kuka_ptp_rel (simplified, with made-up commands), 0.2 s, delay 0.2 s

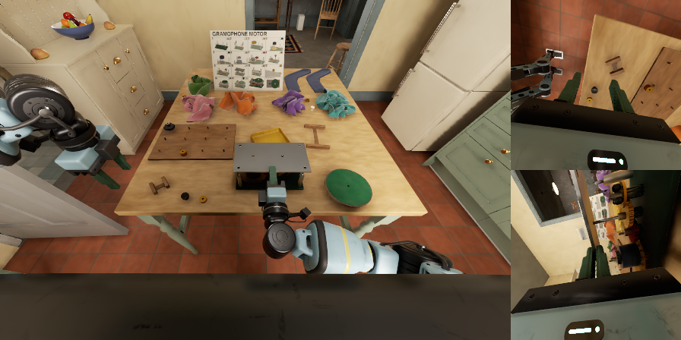R joints 57 23 -79 114 128 82 -6, 502 -52 110, 100 1 0, 0 0 -100, 5. L joints 115 69 -88 114 -89 92 -45, 442 359 170, 1 1 -100, 100 0 1, 52. Torso joints 429. Base. Head 0 52. Camera 177 0 532, 62 0 -79, 0 -100 0

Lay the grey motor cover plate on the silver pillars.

R: PTP_REL {A1 -0.54, A2 -0.28, A3 -0.26, A4 -1.41, A5 -0.85, A6 -0.50, A7 1.15}
R: GRIP(0.2)
